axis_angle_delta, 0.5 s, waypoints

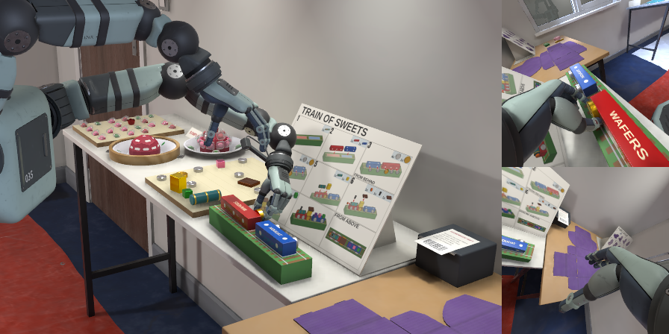R 550 -88 328, 0 0 -100, 100 0 0, 81, tips 13 -10 103, 18 89 104, 3 90 105, -11 90 102. L 565 200 70, -44 -29 -85, -56 83 1, 21, tips 13 -15 104, 12 -60 106, 6 -38 56, -8 -35 50. Base. Camera 729 -1238 685, -12 94 -33, 99 13 1

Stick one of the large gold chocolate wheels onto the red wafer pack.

right position: 0.0 0.0 0.0; rotation: 0.66 -0.75 -0.01 0.1
left position: -0.2 0.0 -0.1; rotation: -0.94 -0.33 0.00 0.5; gripper: 3.0; thumb: 0.0 0.7 0.0; index: 0.0 -0.8 0.0; middle: 0.0 0.0 0.2; ring: 0.0 0.0 0.1
base: 0.0 0.0 0.0
